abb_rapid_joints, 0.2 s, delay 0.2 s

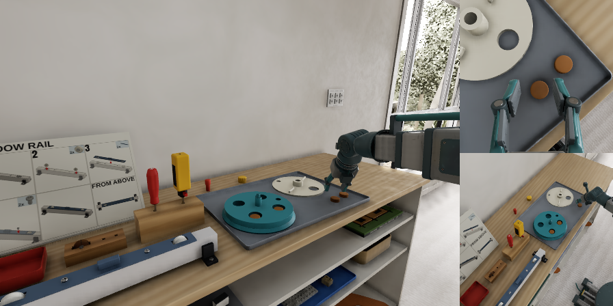R joints 21 83 48 49 -13 -50 -156, 665 -276 60, 44 -35 -83, -63 -77 0, 46. Torso joints 631. Base. Camera 191 469 397, 82 -52 -25, -54 -84 -1
MoveAbsJ [20.8,82.5,47.8,48.5,-13.2,-50.5,-156.0], vmax, fine, tool0;
g_MoveTo 45.7;
Set_torso [630.6];
Set_base [0.0,0.0,0.0];

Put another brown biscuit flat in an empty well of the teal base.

MoveAbsJ [21.1,81.4,49.0,49.8,-13.7,-49.3,-155.5], vmax, fine, tool0;
Set_base [0.2,-0.1,0.0];
